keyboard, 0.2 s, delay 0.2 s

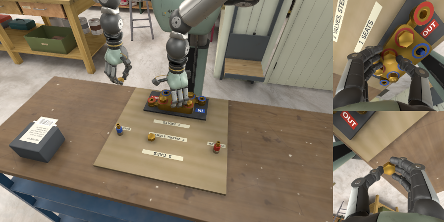R -209 497 694, -5 100 -2, -73 -5 -68, 22, tips 0 -19 145, 23 12 145, 0 21 147, -23 14 145. L 28 544 603, -1 100 0, -31 0 95, 36, tips 0 27 145, 23 -21 146, 0 -27 147, -23 -20 146. Base. Camera 618, -1 71 70, 100 2 0

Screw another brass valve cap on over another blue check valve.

R> x14 L> d1 r7 w1 q4 x1 thumb 0 -2 0 ring 0 -1 0
